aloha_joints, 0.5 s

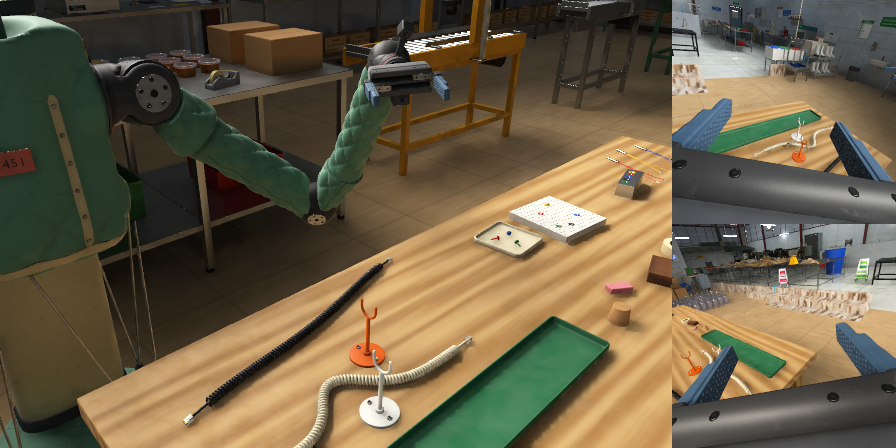R joints 35 52 -12 123 -110 43 -3, 771 -283 313, 76 64 -7, 64 -76 12, 110. L joints 10 46 36 128 -88 66 -17, 606 494 334, 81 -59 -7, -59 -80 -7, 110. Torso joints 533. Camera 1237 -243 584, -66 59 -46, 67 74 0
[0.178, 0.795, 0.624, 2.233, -1.542, 1.148, -0.297, 1.00, 0.611, 0.906, -0.216, 2.143, -1.923, 0.749, -0.049, 1.00, 0.533]

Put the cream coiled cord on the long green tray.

[0.232, 0.861, 0.471, 2.183, -1.559, 1.152, -0.299, 1.00, 0.611, 0.906, -0.216, 2.143, -1.923, 0.749, -0.049, 1.00, 0.533]
